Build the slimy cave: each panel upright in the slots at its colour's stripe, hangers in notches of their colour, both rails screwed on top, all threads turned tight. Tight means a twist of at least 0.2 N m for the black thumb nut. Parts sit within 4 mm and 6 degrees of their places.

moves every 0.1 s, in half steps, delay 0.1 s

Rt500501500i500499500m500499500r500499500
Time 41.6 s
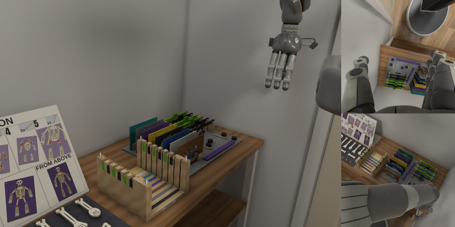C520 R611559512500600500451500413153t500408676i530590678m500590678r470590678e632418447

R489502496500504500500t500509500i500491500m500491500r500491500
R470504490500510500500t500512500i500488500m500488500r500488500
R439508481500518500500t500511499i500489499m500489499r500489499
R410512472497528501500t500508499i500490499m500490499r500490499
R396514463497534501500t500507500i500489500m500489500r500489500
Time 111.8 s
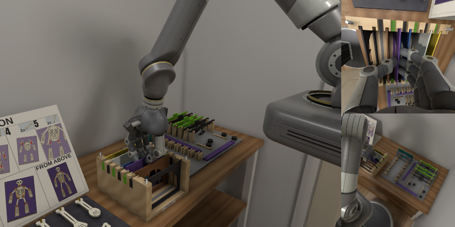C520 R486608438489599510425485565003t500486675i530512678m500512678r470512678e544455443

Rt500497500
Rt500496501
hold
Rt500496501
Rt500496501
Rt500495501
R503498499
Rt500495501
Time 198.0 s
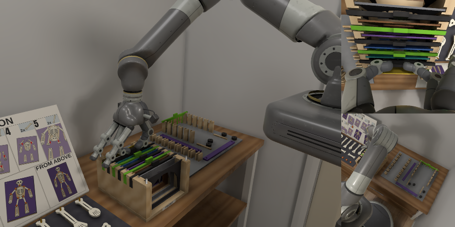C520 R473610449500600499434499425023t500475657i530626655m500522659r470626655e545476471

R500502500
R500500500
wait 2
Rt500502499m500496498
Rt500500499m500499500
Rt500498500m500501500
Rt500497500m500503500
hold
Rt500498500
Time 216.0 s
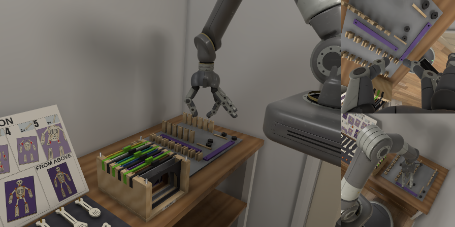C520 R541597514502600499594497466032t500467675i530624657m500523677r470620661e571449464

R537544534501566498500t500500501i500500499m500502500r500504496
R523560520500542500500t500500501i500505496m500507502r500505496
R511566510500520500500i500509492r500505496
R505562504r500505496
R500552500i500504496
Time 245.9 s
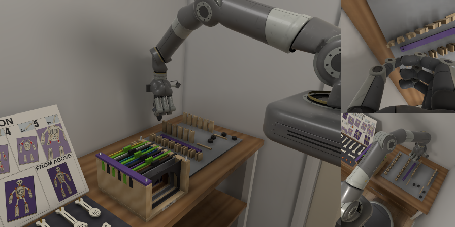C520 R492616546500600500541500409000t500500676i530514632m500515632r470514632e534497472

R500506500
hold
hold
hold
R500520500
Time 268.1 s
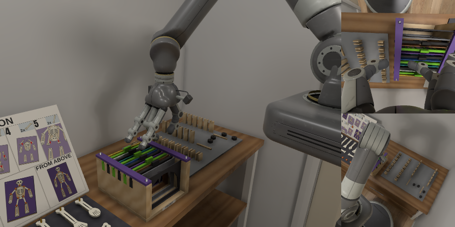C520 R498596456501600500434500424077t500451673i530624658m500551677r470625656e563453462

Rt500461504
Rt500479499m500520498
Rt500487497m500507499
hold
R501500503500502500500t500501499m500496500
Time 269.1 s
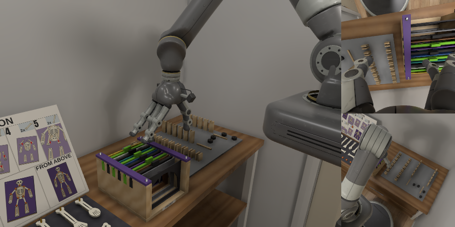C520 R508596470500600499414499448127t500423676i530624658m500573678r470625656e569450464

R566500592499556502500t500506500m500488500
R566500592500556500500t500506500m500488500
R566500592502558501500t500507500m500488500
R565500594502558501500t500508500m500488500
R566500592502556501500t500508500m500488500
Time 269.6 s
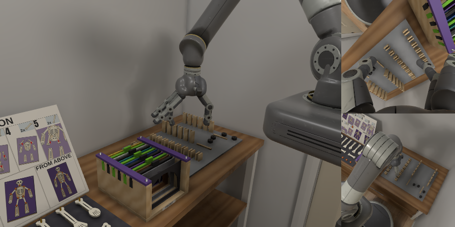C520 R525596493498600500400498496104t500431676i530624658m500558678r470625656e581449468

R566502592502556501500t500509500m500488500
R566500592501558503500t500509500m500488500
R566500592501558503500t500509500m500488500e535510522
R564502591502556501500t500509500m500488500e530514525
R560514584500552500500t500510500m500488500
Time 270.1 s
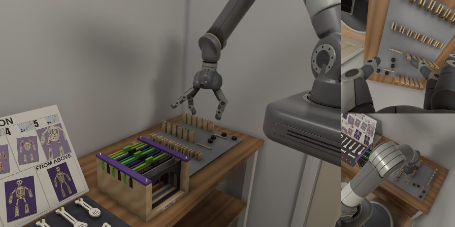C520 R543596519497600502413497549075t500442676i530624658m500540678r470625656e590451474

R552528572500544500500t500509500m500488500
R536546550502530501500t500511500m500495500
R521560526503516499500t500512500m500495500
R508564509503506499500t500512500m500496500
R499562502t500512500
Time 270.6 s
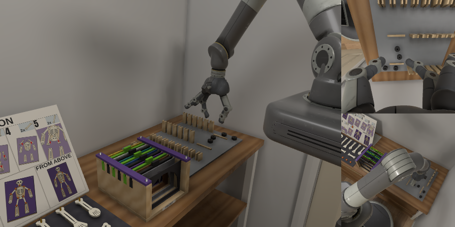C520 R551609531498600502428497569049t500457676i530624658m500529678r470625656e589460484

R498550499t500513499m500498500
R501536498t500504499m500494499r500499501
R499518497t500510497i500498502m500483495r500496503
Rt500502500i500501499m500499500r500499500
R500500500t500508499i500499501m500493498r500499501
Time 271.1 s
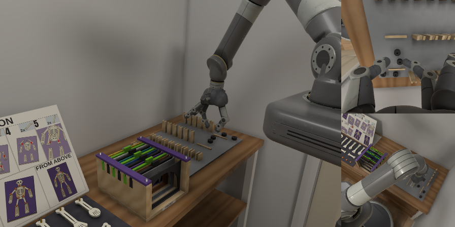C520 R551618530498600503428496569026t500469675i530623659m500519676r470622659e586465487

Rt500501501i500502498m500510502r500503498
Rt500501501m500507502
Rm500508502
Ri500503497
hold
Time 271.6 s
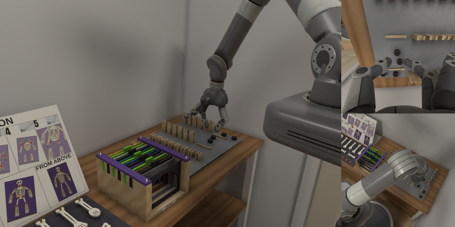C520 R551618531498600503428496569033t500471676i530622659m500527678r470623658e586465487

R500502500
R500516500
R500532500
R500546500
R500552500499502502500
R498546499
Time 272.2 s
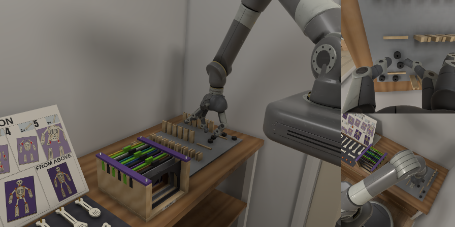C520 R551627531497600502428496569033t500471676i530622659m500527678r470623658e584472491

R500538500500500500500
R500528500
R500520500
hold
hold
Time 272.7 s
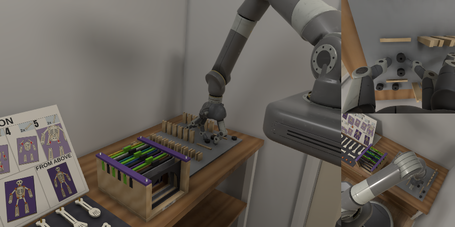C520 R551634531498600502428497569033t500471676i530622659m500527678r470623658e582477494

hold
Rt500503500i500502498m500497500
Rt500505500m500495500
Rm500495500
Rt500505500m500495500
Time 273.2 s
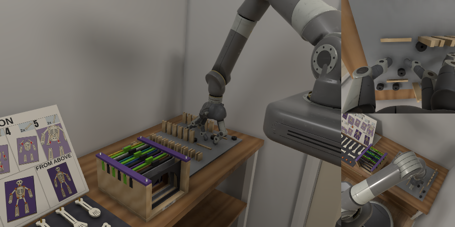C520 R551634530498600502428497569027t500473676i530621660m500523678r470623658e582477494

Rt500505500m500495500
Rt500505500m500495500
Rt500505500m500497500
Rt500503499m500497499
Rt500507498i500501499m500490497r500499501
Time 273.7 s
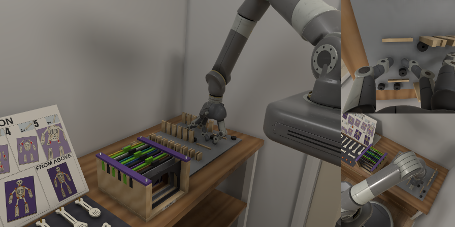C520 R551634530498600502428497569019t500476676i530621660m500518678r470623658e582477494

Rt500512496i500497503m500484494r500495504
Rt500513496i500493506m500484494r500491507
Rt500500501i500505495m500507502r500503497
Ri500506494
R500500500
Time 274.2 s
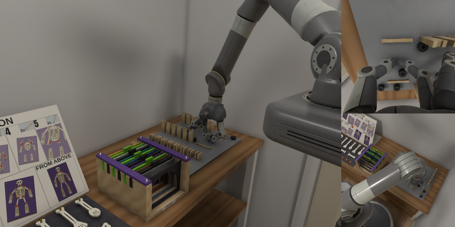C520 R551634531497600502428497569005t500484674i530621660m500512676r470622660e582477494

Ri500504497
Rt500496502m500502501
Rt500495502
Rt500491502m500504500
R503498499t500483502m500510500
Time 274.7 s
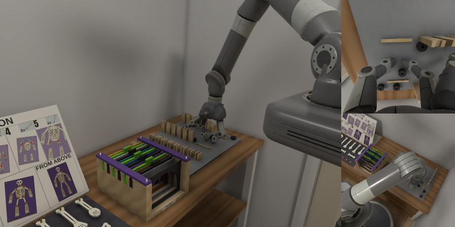C520 R551634531497600503428496569015t500481675i530625657m500519678r470625657e582477494

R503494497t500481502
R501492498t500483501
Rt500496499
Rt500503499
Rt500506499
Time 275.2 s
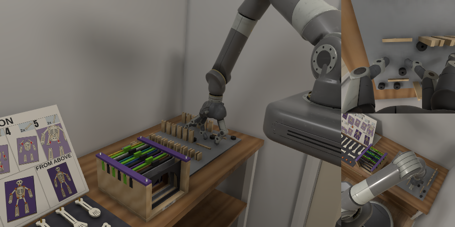C520 R551633531497600502428497569038t500466676i530625657m500527678r470625657e582476493

hold
Rt500503500
R500498500
R500484500
R500466500
R500452500
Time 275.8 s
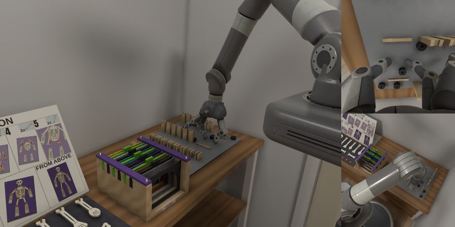C520 R551630531497600502428496569034t500471676i530625657m500527678r470625657e583473492

R501446498
R500452500
R500464500
R500480500
hold
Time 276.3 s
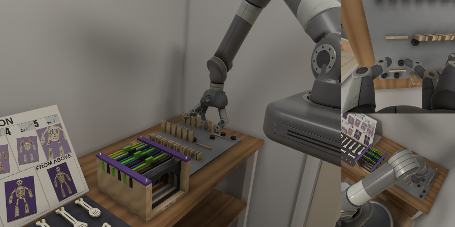C520 R551618531497600503428496569033t500471676i530625657m500527678r470625657e586466487

hold
hold
hold
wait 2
R498492499500512500500
R496486501500528500500
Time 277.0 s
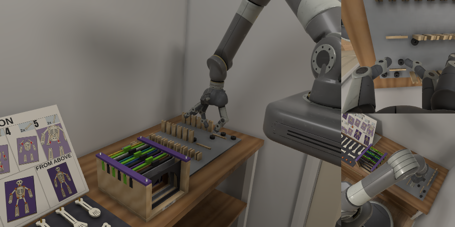C520 R551617531497600502431497572033t500471676i530625657m500527678r470625657e586465487

R489486501501556498500
R480492502501580496500
R478498503501594496500
R478500501501598496500
R480500502501600496500e443508481
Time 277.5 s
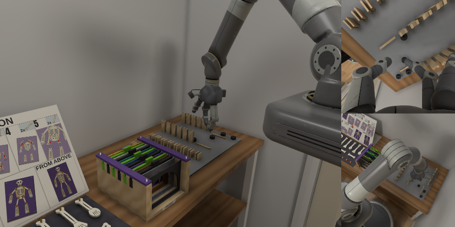C520 R546616531502600503498497600033t500471676i530625657m500527678r470625657e572464481

R478500503499600496500
R478500503499600497500
R480500504499600497500
R480500504499600497500
R480500504497598497500
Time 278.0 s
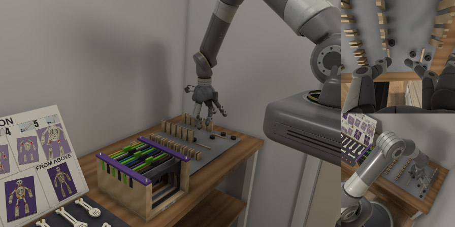C520 R541616532506600497581497559033t500471676i530625657m500527678r470625657e558469477

R480500504496598499500
R482500504498600499500
R482500502498600499500
R482500502496596501500e481514494
R482502502497588501500e486512497
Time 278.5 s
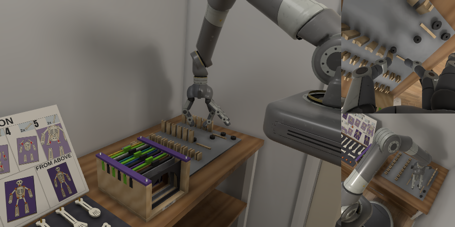C520 R535616533499600490592497460033t500471676i530625657m500527678r470625657e550474474

R487506502497574501500
R491510501499550502500
R495514503500528500500
R498510499500512500500
hold
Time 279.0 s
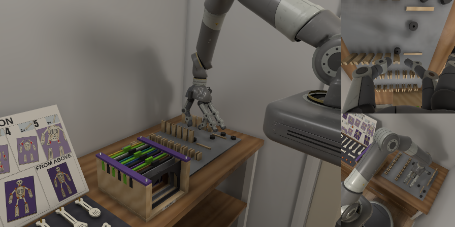C520 R533618533496599490573496432033t500471676i530625657m500527678r470625657e547476474

hold
hold
hold
R502516501
R502532501
R502544501
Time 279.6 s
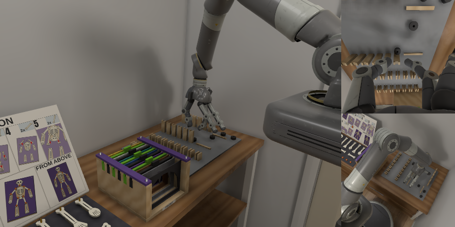C520 R533620533496599490573497432033t500471676i530625657m500527678r470625657e547479475

R500548500
R500546500
R500538500
R500530500
R500522500
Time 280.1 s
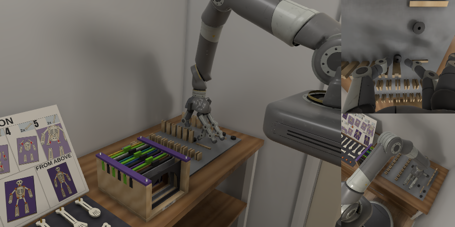C520 R533632533496599490573496432033t500471676i530625657m500527678r470625657e545487479

R500510500
hold
R501506498498500499500
hold
hold
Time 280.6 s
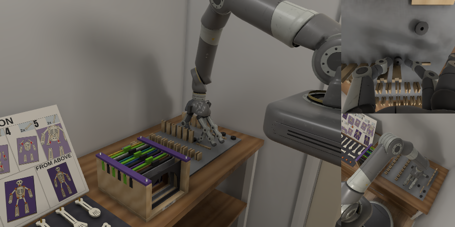C520 R533634533495599491573497432032t500472675i530625657m500527678r470625657e546487479

Rt500503501m500496500
R501504498t500504500m500495500
hold
Rt500505500m500495500
R503504497t500505500m500495500
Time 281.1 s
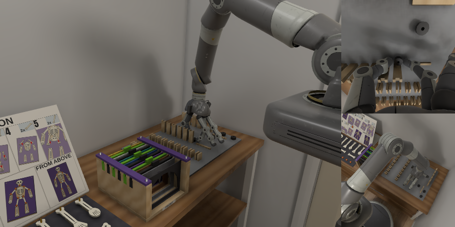C520 R533633533495599491573497432026t500473676i530625657m500522678r470625657e546487479

Rm500495500
Rt500506500
Rt500505498m500494498r500499501
Rt500513495i500496503m500483493r500494505
Rt500520492i500492506m500473487r500493506
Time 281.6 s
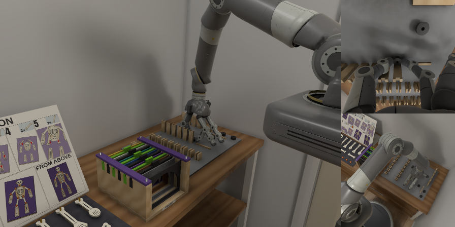C520 R533633533495599491573497432019t500476676i530623659m500518678r470622659e546487479

Rt500519493i500493506m500475489r500492506
Ri500492506r500492506
R503506497i500492506r500492506
Ri500492506r500492505
Ri500492505r500492505
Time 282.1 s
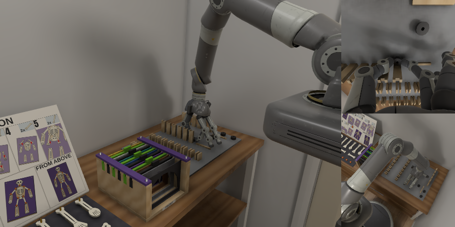C520 R533634533495599491573497432018t500476675i530612667m500517677r470611667e546487479

Ri500492505r500492505
Ri500492505r500492505
R503502497i500492505r500492505
R506486500i500493504r500492504
R509464505
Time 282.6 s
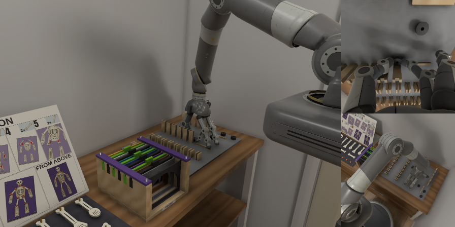C520 R534632533495599490573497432018t500477675i530600675m500518677r470598675e546486479

R506430506
R501404503t500516494i500498500m500476489r500497501
R500392500
R499392497498496499500t500515494i500498501m500477490
R499400489498480499500i500498501
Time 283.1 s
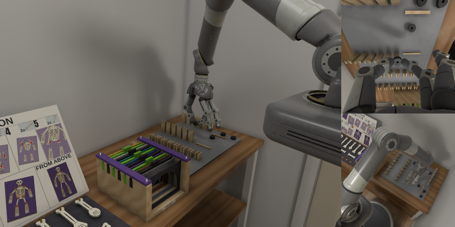C520 R534605534495599490575497434018t500477675i530597675m500518678r470595676e549470471

R496408480500460500500
R491426463500432500500e530444468
R487446451498408499500e529452470
R489468446499398497500e522464474
R487484445498396499500
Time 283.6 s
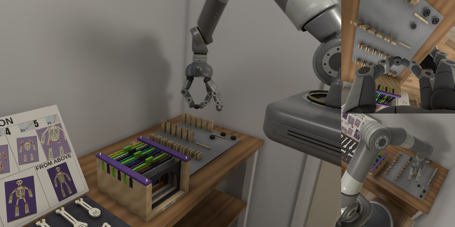C520 R532590524503599490600497495018t500477675i530595676m500518678r470595676e556456461

R488492443498396499500
R489498444500396500500
R489500444500396500500
R489500444498398499500
R489500444498398499500
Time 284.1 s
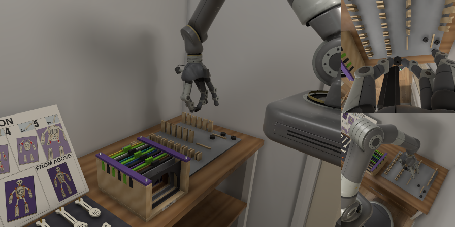C520 R529589508510599497559497581018t500477675i530595676m500518678r470595676e561449454

R489500444500398500500
R489498444500398500500
R491498444498398499500
R491500444498398499500
R491500446500398500500
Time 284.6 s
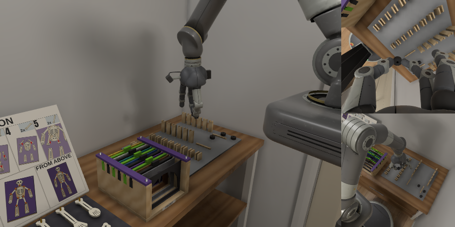C520 R527589493509599507465497593018t500477675i530595676m500518678r470595676e566443448

R491500444500398500500
R491500444499396502500
R493500447497396501500
R493500447498398499500
R491500446500398500500
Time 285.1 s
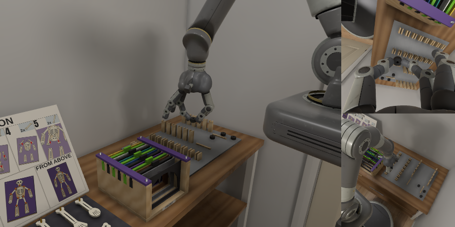C520 R524589478499599511402497521018t500477675i530595676m500518678r470595676e573438445

R491502444500398500500
R493500447500398500500
R492500449498396499500
R490500448497396501500e528502529
R491502446497398501500e526506534
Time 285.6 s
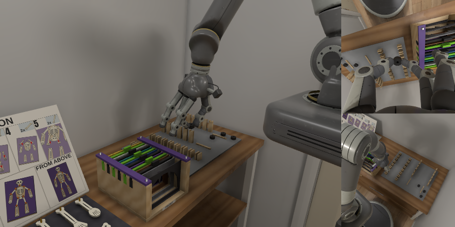C520 R521589463490599505429497430018t500477675i530595676m500518678r470595676e580437447

R490500448500398500500e522510535
R490500448500396500500e518514540
R490500448497396501500
R490502448497398501500
R489502450498400499500
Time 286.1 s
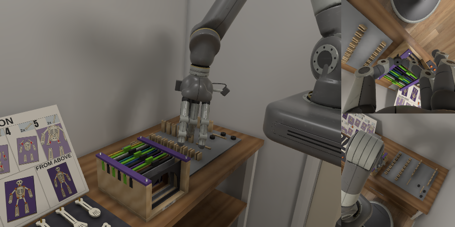C520 R518589447491599493529496404018t500477675i530595676m500518678r470595676e584441458

R489504450500404500500
R491514459500422500500
R493524472499446502500
R496532486497472501500
R499532496500490500500
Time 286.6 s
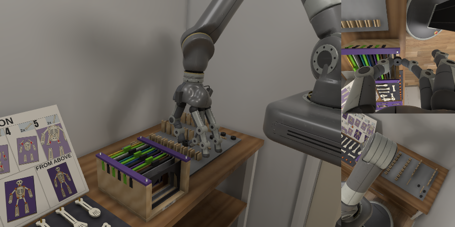C520 R517594439495599489574496433018t500477675i530595676m500518678r470595676e579449468

R501520498
hold
R502500501500500500500
hold
hold
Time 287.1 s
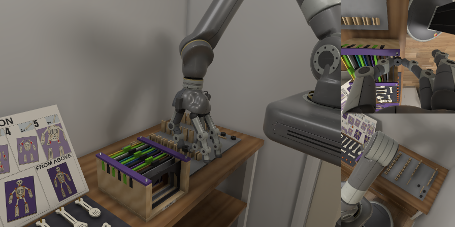C520 R517597439496599490575496434018t500477675i530595676m500518678r470595676e577450468

hold
hold
hold
R503508505
R504516506
R503518505
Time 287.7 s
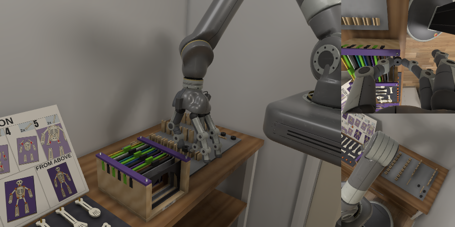C520 R517598439496599490575496434018t500477675i530595676m500518678r470595676e576451469

R503516503
R501512503
R500510500
R500508500
R500508500
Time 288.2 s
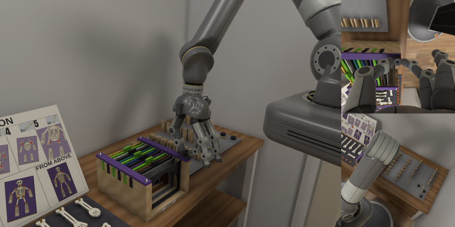C520 R517602440496599490575496434018t500477675i530595676m500518678r470595676e573453470

hold
hold
R500500500499516502500t500515495m500476489
R500500500499534502500
R500500500500552500500
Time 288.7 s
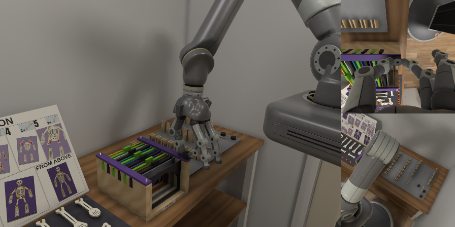C520 R518602440494599490566497425018t500477675i530595676m500518678r470595676e573451468

R500500500500568500500
R500500500500578500500
R501500498500586500500
R499502497500588500500
R498500499501590498500
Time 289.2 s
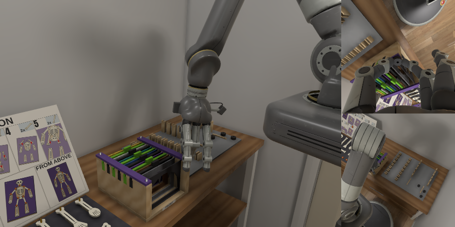C520 R518602440488599496497496400018t500477675i530595676m500518677r470595676e566444452

R498500499501592498500
R498500499502592501500
R498500499502594501500
R497500501500600500500
R496500501500606500500
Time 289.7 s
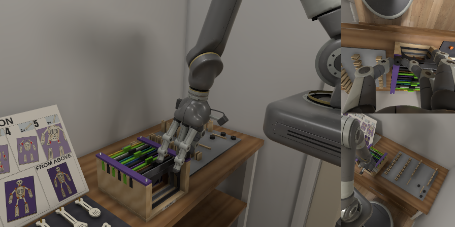C520 R517602439490599506426496433018t500477675i530595676m500518678r470595676e559441432

R497500501500612500500
R497500503500614500500
R497502503500614500500
R497502503500612500500
R497500503500612500500
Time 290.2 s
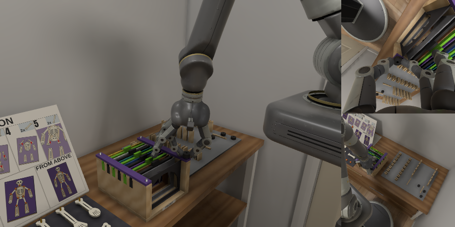C520 R517602440501599511409496542018t500477676i530595676m500518677r470595676e553443421

R499500504500614500500
R499502504500614500500
R501502504500614500500
R501500504500614500500
R501502504500614500500t500514495m500477490
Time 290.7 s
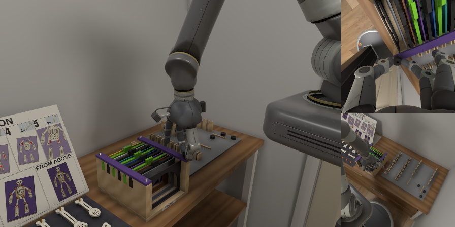C520 R517602440510599506485496599018t500477676i530595676m500518677r470595676e549445416

R501502504500612500500
R503500503500614500500
R503502503498614499500
R504502501498614499500
R504500501500614500500
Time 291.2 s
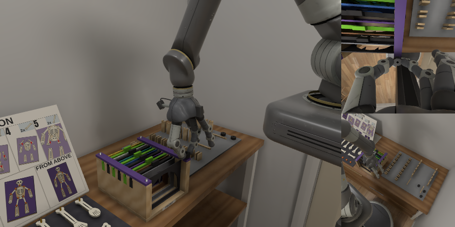C520 R517602440509599492586496550018t500477676i530595676m500518677r470595676e546447414

R502502501500612500500
R503502499500614500500
R503500499500614500500
R503500499500614500500
R501502498500614500500
